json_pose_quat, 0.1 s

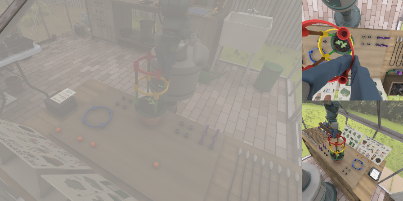R 398 223 1159, 0 0 -100, 1 100 0, 4. Base. Camera 885 570 1533, -57 -49 -66, -68 73 4
{"arm": {"position": [0.398, 0.223, 1.159], "rotation": [0.002, -0.006, -1.000, 0.001], "gripper": 0.004}, "base": [0.000, 0.000, 0.000]}

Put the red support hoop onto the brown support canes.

{"arm": {"position": [0.397, 0.222, 1.158], "rotation": [0.003, -0.006, -1.000, 0.001], "gripper": 0.018}}
